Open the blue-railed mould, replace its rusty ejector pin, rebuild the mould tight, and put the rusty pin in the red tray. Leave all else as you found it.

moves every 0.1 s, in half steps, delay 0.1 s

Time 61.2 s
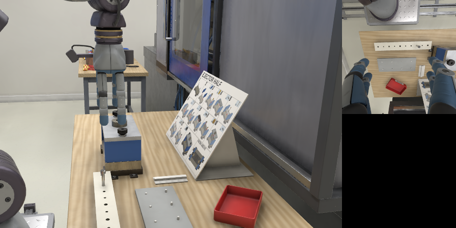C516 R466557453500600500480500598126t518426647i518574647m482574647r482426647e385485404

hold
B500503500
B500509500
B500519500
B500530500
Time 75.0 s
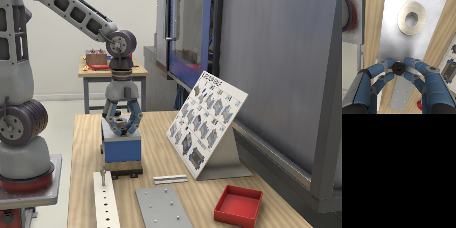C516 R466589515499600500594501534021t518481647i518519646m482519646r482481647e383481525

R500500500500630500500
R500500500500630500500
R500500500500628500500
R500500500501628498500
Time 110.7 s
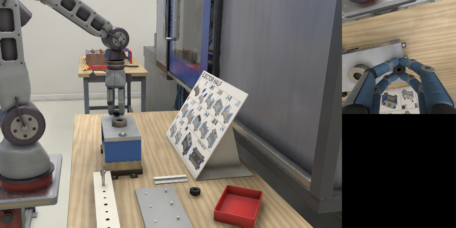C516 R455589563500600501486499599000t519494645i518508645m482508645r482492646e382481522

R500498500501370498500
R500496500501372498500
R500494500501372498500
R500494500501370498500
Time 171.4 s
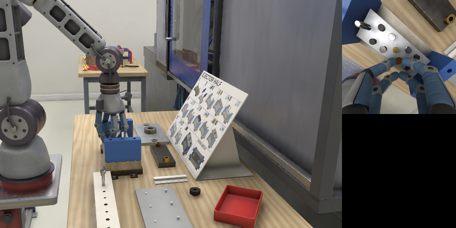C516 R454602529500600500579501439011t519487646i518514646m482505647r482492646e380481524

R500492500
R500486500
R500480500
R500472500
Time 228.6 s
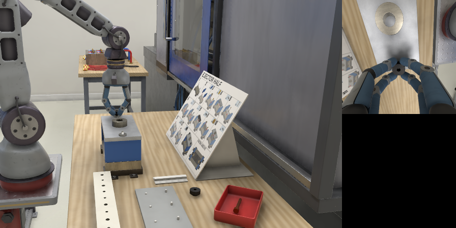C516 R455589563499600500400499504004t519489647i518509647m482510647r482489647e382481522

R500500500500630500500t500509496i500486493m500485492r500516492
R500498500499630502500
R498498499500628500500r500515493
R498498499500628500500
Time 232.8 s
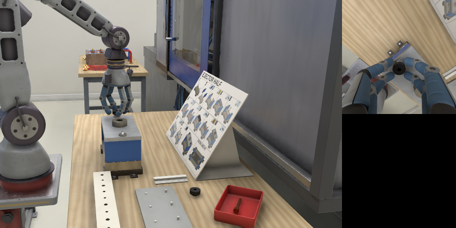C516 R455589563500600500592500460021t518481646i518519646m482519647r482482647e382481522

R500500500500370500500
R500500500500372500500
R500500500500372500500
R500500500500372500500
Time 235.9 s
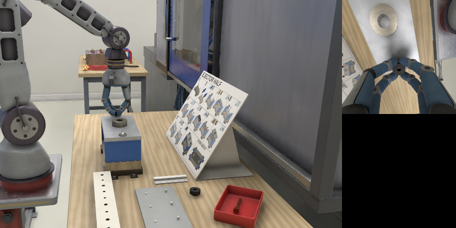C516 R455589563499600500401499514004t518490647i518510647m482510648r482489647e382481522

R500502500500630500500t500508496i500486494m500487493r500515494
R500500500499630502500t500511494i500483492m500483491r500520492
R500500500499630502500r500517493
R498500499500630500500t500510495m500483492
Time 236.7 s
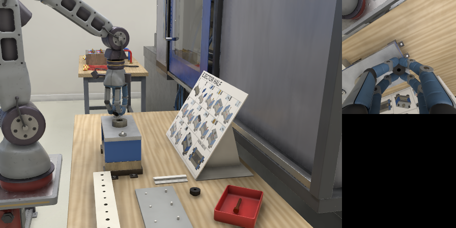C516 R455589563500600500535500594000t519493645i518507646m482508646r482493646e382481522

R498500499500630500500
R498498499500628500500
R498498499502628501500
R498500499502630501500
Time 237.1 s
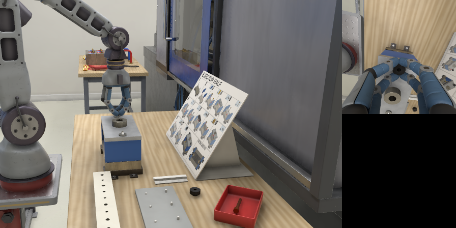C516 R455589563500600500595500531000t520493645i518507646m482508647r482493646e382481522

R498500499502630501500
R498500499500630500500
R498498499500630500500
R498498499500630500500
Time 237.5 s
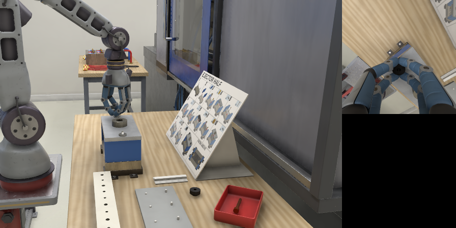C516 R455589563500600500584500445000t520493645i518506646m482508646r482493646e382481522

R497500500502628501500
R497500500500628500500
R499498502500630500500
R500498500500630500500
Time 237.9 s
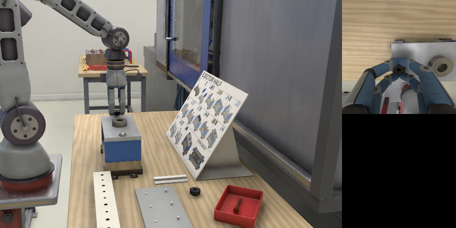C516 R455589563500600500510500400000t520493645i518506646m482508646r482493646e382481522

R500500500502630501500
R500500500500620500500
R500498500500580500500
hold
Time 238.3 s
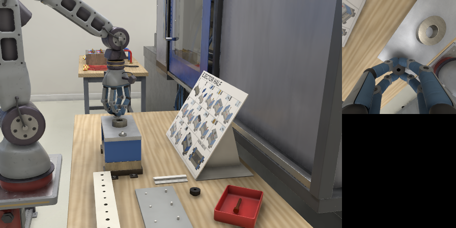C516 R455589563500600500432500427000t520493645i518506646m482508646r482493646e382481522

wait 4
Rt499507497i500488494m500486493r500514493
Rt499505498i500490496m500489495r500511495
hold
hold
R500498500500502500500t499504498i500492496m500490495r500509495
Rt499498500i500500498m500498498r500502498
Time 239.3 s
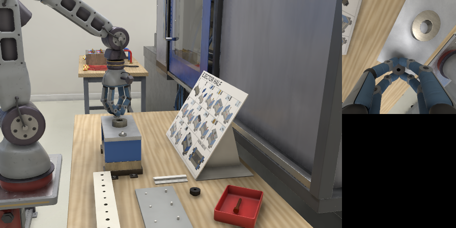C516 R455589563500600500427500431000t520493645i518506646m482508646r482492646e382481522

R500498500500502500500t499491501i500509500m500507500r500493500
R500498500500494500500t499489501i500512501m500510500r500490501
R500498500500452500500t499489501i500513501m500510500r500489500
R500500500500406500500t500495500r500492500
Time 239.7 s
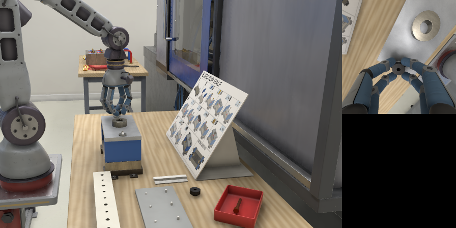C516 R455589563500600500429500429015t519484646i518515646m482515646r482485646e382481522

R500500500500378500500t500499500i500503500m500503500r500497500
R500500500500372500500i500499500r500500501
R500500500500370500500m500499500
R500500500500370500500r500501500
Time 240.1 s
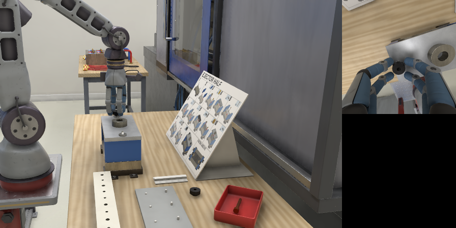C516 R455589563499600500504500400022t519481646i518519646m482519646r482480647e382481522

R500500500500372500500
R500500500501372498500
R500500500501372498500
R500500500500370500500
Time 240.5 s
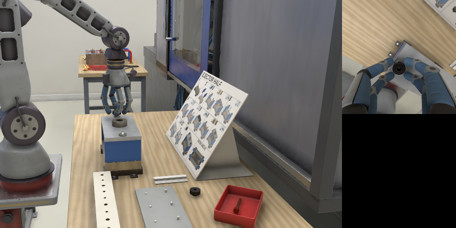C516 R455589563500600500581500441021t519481646i518518646m482518646r482481647e382481522

R500500500500370500500
R500500500500372500500
R500500500500372500500
R500500500500372500500
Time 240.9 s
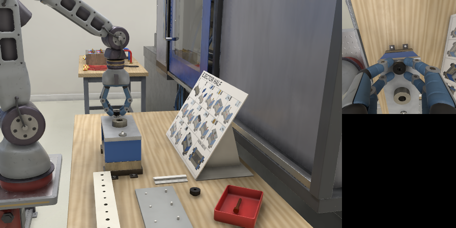C516 R455589563500600500597500526021t519481646i518518646m482518646r482481647e382481522

R500500500500370500500
R500500500500370500500
R500500500500372500500
R500500500500372500500
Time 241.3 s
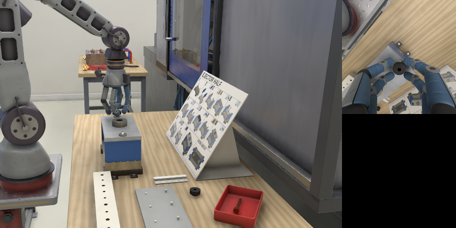C516 R455589563499600500540500592021t519481646i518518646m482518646r482481647e382481522

R500500500500372500500
R500500500500370500500
R500500500500370500500
R500500500500372500500
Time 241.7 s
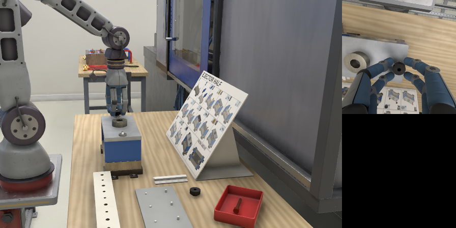C516 R455589563499600500454500589021t519481646i518518646m482518646r482481647e382481522

R500500500500372500500
R500500500501372498500
R500500500501370498500
R500500500500380500500
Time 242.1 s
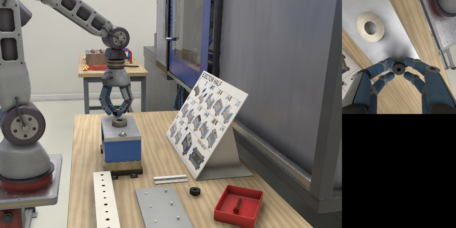C516 R455589563500600500402499520021t519481646i518518646m482518646r482481647e382481522

R500500500500420500500
R500500500500466500500
hold
hold
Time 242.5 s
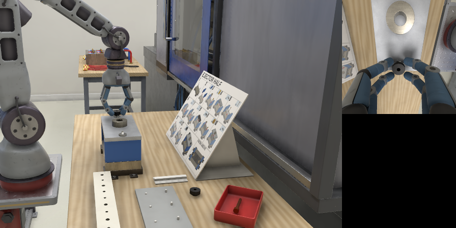C516 R455589563499600500404499473021t519481646i518518646m482518646r482481647e382481522

hold
hold
R500502500
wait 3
Rt500503500i500497500m500497500r500503500
Rt500504500i500496500m500496500r500505500
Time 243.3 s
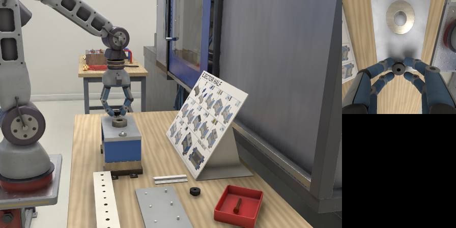C516 R455589563499600500403499474021t519481646i518518646m482518646r482481647e382481522

R500500500500498500500t500505500i500496500
Rt500504500i500496500m500496500r500505500
Rt500504500i500496500m500496500r500505500
R500500500500508500500t500504500i500496500m500496500r500505500
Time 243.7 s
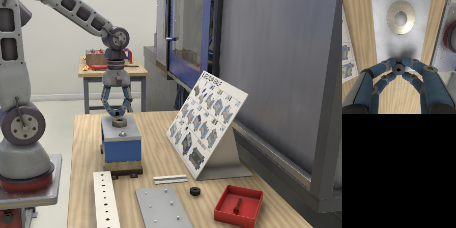C516 R455589563499600500404499473011t519487646i518514646m482514646r482486647e382481522

R500500500500548500500t500504500i500496500m500496500r500506500
R500500500500594500500t500502500i500496500m500496500r500506499
R500500500500622500500t500499500i500496500m500501500r500506499
R500502500500628500500i500495500m500501500r500506499
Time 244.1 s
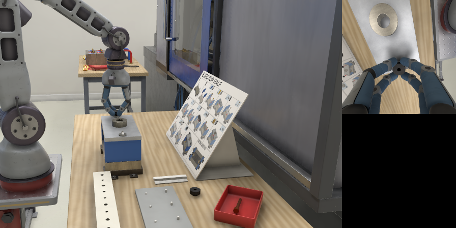C516 R455589563500600500401500515005t519489647i518510647m482511647r482490647e382481522

R498502499500630500500i500494500
R498502499499630502500t500505498i500495498m500494498r500506497
R498502499499630502500t500509496i500489494m500487495r500512494
R500502500500628500500t500513495i500484491m500482492r500518491
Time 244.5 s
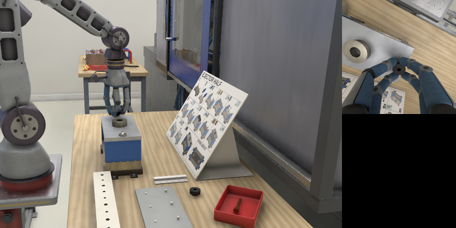C516 R455589563499600500450500586003t519489646i518508647m482511647r482492647e382481522

R498500499500628500500m500483492r500517491
R498500499502630501500
R498500499502630501500i500485493m500485493r500516492
R498498499500630500500r500516492
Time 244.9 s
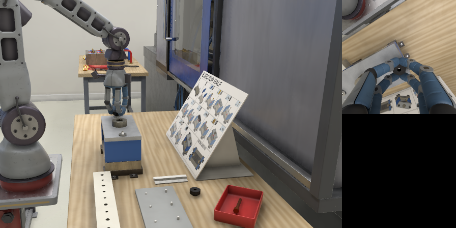C516 R455589563499600500536500593000t519495645i518507646m482508645r482494646e382481522

R500498500500628500500
R500498500500628500500
R500498500500630500500
R498498499500630500500
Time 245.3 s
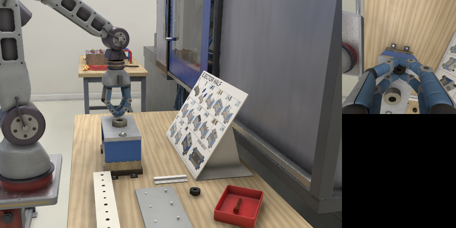C516 R455589563500600500595500531000t520495645i518507646m482508645r482494646e382481522

R498498499500630500500
R498498499500628500500
R500500500500628500500
R500500500500630500500
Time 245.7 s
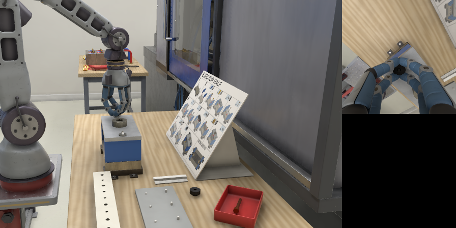C516 R455589563500600500584500445000t520495645i518506646m482508645r482494646e382481522

R498498499500630500500
R498498499500630500500
R498498499500628500500
R500498500502628501500
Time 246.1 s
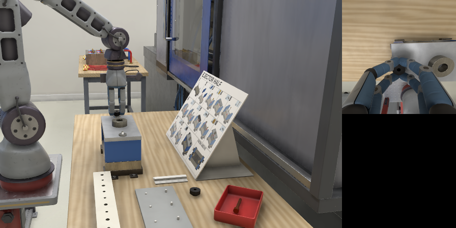C516 R455589563500600500509500400000t520495645i518506646m482507645r482494646e382481522

R500498500500630500500
R500498500500622500500
R500498500500580500500
R500498500500534500500
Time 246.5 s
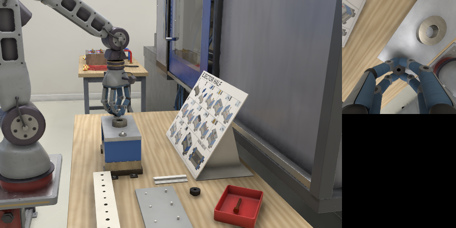C516 R455589563500600500432500427000t520495645i518506646m482507645r482494646e382481522

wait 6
R500496500
hold
hold
hold
Rt499502498i500492495m500492496r500510495
R500498500500502500500t499493501i500503499m500503500r500498499
R500498500500494500500t499488502i500511501m500510501r500489500
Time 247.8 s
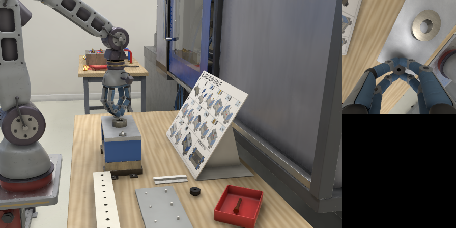C516 R455589563500600500427500432000t520495645i518506646m482507645r482493646e382481522

R500498500500452500500t499487502i500512501m500511501r500488500
R500498500500406500500t499489501i500512501m500511501r500488500
R500500500500378500500t500496500i500506500m500505500r500494500
R500500500500372500500i500502500m500501500r500499500
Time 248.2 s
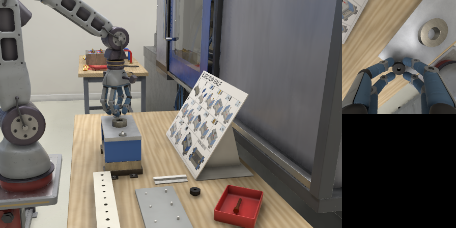C516 R455589563500600500451500413020t519481647i518517646m482518646r482482646e382481522

R498500499500372500500t500502500i500499500
R498500499500372500500
R500500500500370500500
R500500500500370500500
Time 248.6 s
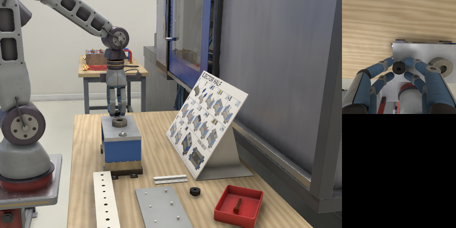C516 R455589563500600500537500407022t519481646i518519646m482519646r482481646e382481522

R500500500500372500500
R500500500500372500500
R500500500500372500500
R500500500500370500500
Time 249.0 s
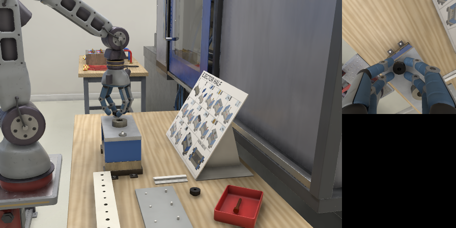C516 R455589563500600500596500470021t519482646i518519646m482519646r482481646e382481522

R500500500500370500500
R500500500500372500500
R500500500500372500500
R500500500500372500500
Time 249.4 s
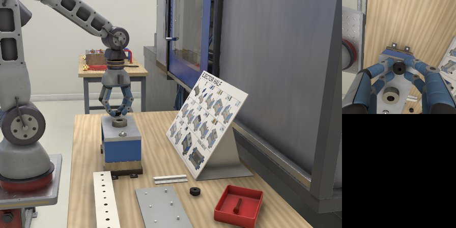C516 R455589563500600500583500556021t519482646i518519646m482519646r482481646e382481522

R500500500500370500500
R500500500500370500500
R500500500500372500500
R500500500500372500500
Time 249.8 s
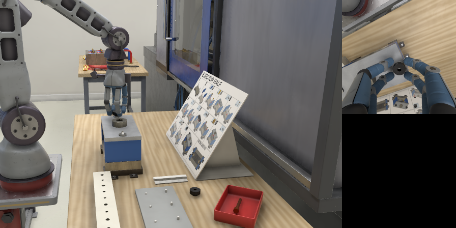C516 R455589563499600500508500600021t519482646i518519646m482519646r482481646e382481522

R500500500500372500500
R500500500500370500500
R500500500500370500500
R500500500500372500500
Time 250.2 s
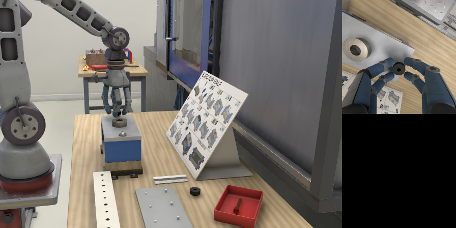C516 R455589563499600500428499569021t519482646i518519646m482519646r482481646e382481522

R500500500500372500500
R500500500501380498500
R500500500501420498500
R500500500500466500500
